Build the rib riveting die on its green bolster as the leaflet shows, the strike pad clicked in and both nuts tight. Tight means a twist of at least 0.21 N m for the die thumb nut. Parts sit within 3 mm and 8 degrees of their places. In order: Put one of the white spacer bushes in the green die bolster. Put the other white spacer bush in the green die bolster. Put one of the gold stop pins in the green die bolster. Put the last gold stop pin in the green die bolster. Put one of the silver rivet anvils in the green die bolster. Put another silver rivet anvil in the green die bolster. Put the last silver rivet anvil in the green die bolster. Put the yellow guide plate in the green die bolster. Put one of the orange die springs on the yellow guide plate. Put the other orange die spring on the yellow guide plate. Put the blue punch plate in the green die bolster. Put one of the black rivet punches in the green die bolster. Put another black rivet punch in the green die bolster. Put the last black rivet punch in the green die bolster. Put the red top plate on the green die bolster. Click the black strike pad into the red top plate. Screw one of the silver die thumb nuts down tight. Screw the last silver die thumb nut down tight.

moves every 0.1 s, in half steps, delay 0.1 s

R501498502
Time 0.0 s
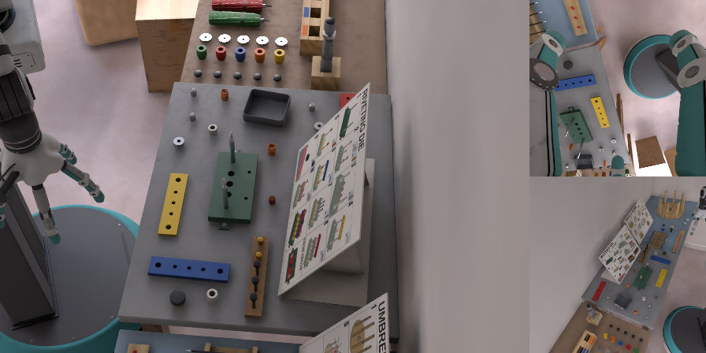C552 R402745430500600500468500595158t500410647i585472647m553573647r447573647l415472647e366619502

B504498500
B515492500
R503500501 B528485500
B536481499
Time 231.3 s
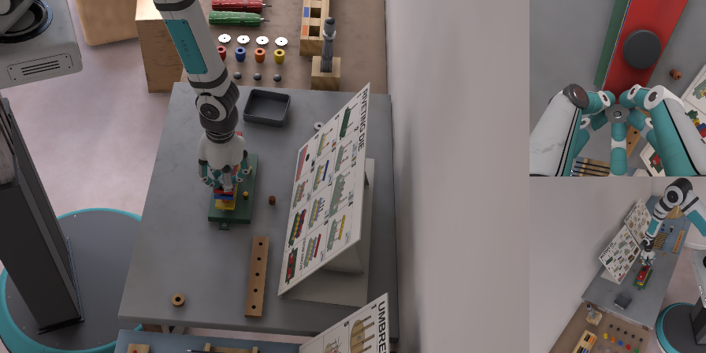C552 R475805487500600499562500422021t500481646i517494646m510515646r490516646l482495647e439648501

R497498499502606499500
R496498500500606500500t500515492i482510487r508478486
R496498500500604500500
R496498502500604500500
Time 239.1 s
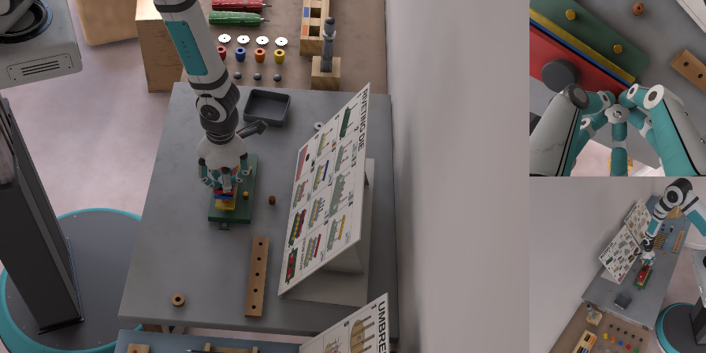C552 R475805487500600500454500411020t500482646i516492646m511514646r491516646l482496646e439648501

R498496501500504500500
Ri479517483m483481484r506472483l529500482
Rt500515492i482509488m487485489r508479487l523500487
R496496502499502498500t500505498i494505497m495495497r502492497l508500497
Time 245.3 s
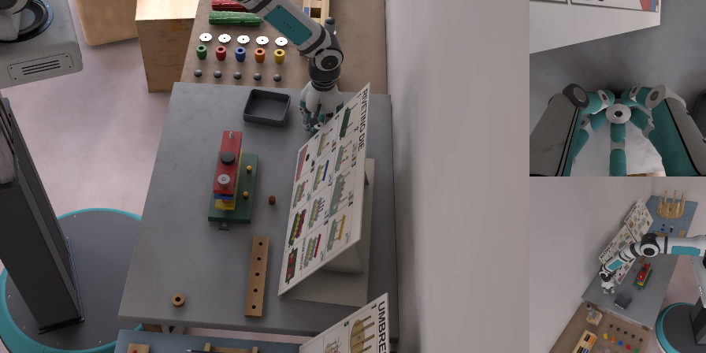C552 R533833553500600500462500593024t500481647i519494647m512517648r488517647l481494648e459700541

Rt500505498i494502497m496494497r503496497l507502496
Rt500512495i485505493m491487493r507490492l516505492
Rt500514494i481506491m488485491r509487490l519506490
Rm489485491
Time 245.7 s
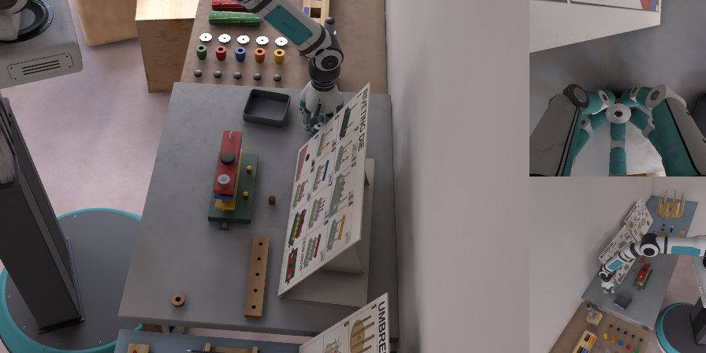C552 R533833553500600500462500593022t500482647i518494647m512516647r489515646l483494647e459700541

hold
Rm489485490
Ri482505490l517507491
R497494499
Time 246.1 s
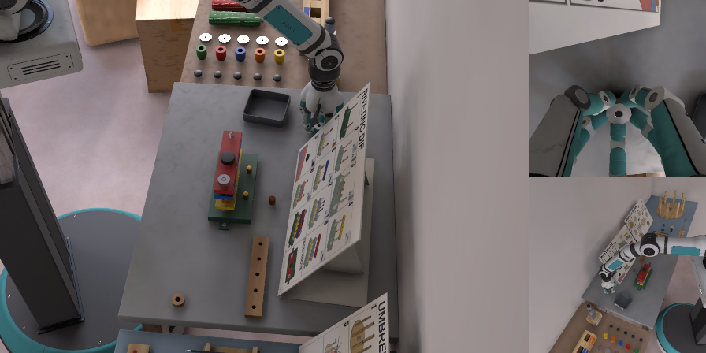C552 R533833553500600500462500593021t500482647i518495647m512516647r489515646l483494647e459700541

R497480499
R496462497
R490440494500496500500
R480426488500490500500
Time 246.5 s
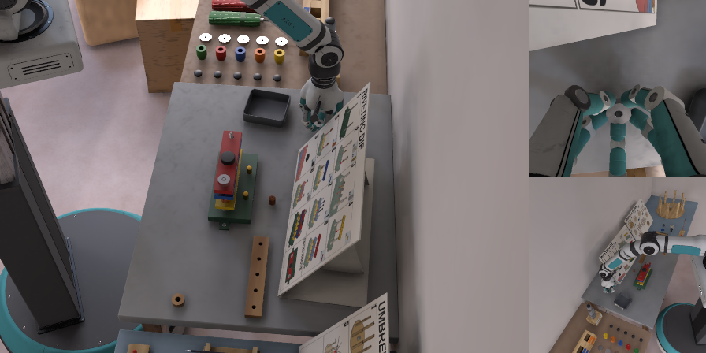C552 R532828553500600500462500593021t500482647i518495647m512516647r489515646l483495647e459692541

R461422477500482500500t500513493i481505489m488484489r509487491l518508489
R440430465500474500500
R421444455500464500500r509487492
R410456449501460502500i480506488m488483488r510486491l519508488
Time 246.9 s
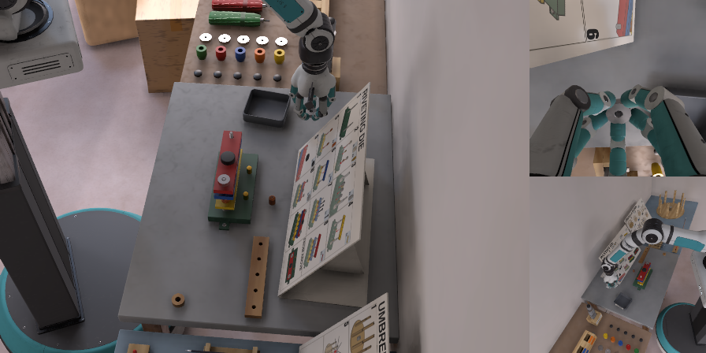C552 R523813547501600500448501585021t500482647i518495647m512516647r489515646l483495647e455670538

R407462448501458502500t500515491i478506486m486481486r511485489l521509486
R407464448500458500500t500516491i476507485m485479485r513483488l523509485
R407464448498456501500
R406464447499456503500l523509485
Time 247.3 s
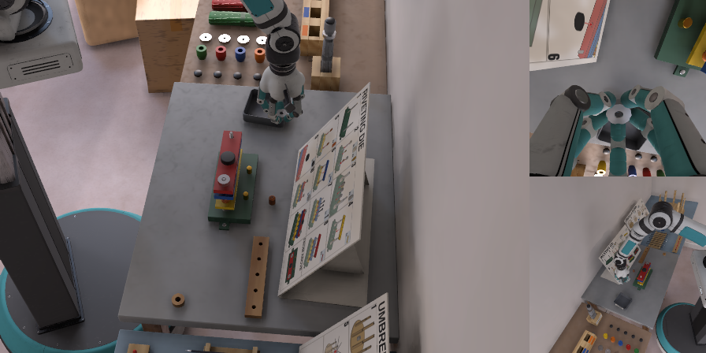C552 R505806538501600500427500568021t500483646i518495647m512516647r489515646l483495647e450657533

R409464447499458503500m485480485
R412466450500462500500
R427474458500468500500
R444484468499474503500
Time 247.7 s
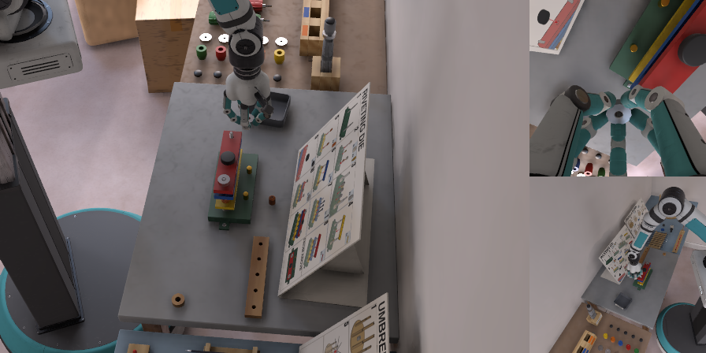C552 R484798526501600500408501539021t500483646i518495647m512517647r490515646l483495647e439642525

R466502481499482503500
R482514491
R492514497r512483488l523510485
R497504499500500500500
